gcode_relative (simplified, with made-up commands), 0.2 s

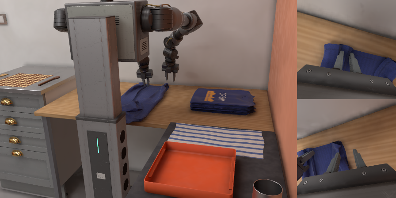R 644 -154 79, 33 9 -94, -3 -99 -11, 40. L 676 34 19, 32 1 -95, 3 -100 0, 19. Base. Camera -1286 -639 628, 89 30 -33, 31 -95 -4

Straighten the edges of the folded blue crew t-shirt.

T2 G91 G1 X0.0 Y2.4 Z0.0 A0.0 B0.0 C0.0 S13.5
